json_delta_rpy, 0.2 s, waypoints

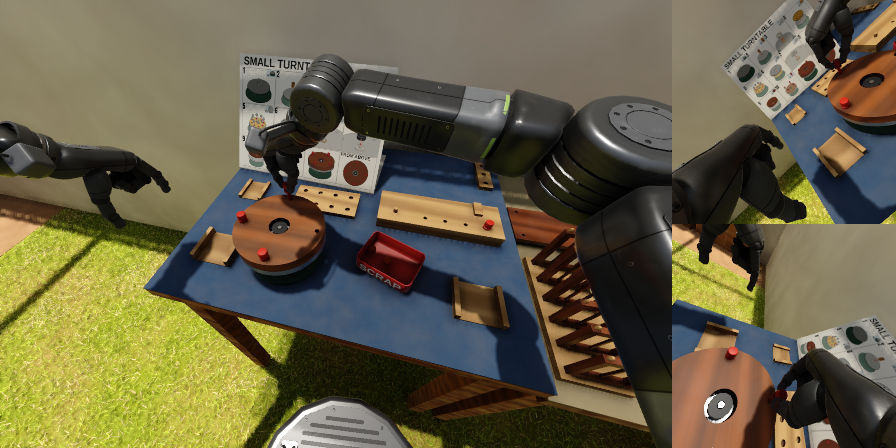R 532 155 137, 0 0 -100, 57 82 0, 3, tips 17 34 124, 17 58 125, 7 45 62, -10 43 56, -22 42 51. L 442 398 152, 0 0 -100, -95 30 0, 56, tips 15 2 124, 15 -95 125, 6 -44 74, -10 -40 66, -21 -39 60. Base. Head 6 40. Camera 156 11 464, 65 7 -76, 10 -100 -1

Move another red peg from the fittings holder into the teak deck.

{"right": {"position": {"x": 0.1, "y": -0.1, "z": -3.9}, "grip": 0.00, "thumb": {"thumb_x": 5.2, "thumb_y": 33.2, "thumb_z": -16.1}, "index": {"index_x": 5.1, "index_y": -31.1, "index_z": -17.1}, "middle": {"middle_x": 0.0, "middle_y": -0.8, "middle_z": 0.5}, "ring": {"ring_x": -0.3, "ring_y": -0.5, "ring_z": -0.2}, "little": {"little_x": 0.6, "little_y": 0.1, "little_z": 0.7}}, "left": {"position": {"x": 0.1, "y": -0.3, "z": 0.1}, "thumb": {"thumb_x": 0.1, "thumb_y": 0.0, "thumb_z": 0.0}, "index": {"index_x": -0.4, "index_y": 0.3, "index_z": -0.2}, "middle": {"middle_x": 0.0, "middle_y": 0.0, "middle_z": 0.1}, "ring": {"ring_x": 0.0, "ring_y": 0.1, "ring_z": -0.1}, "little": {"little_x": -0.6, "little_y": -0.1, "little_z": -0.7}}}
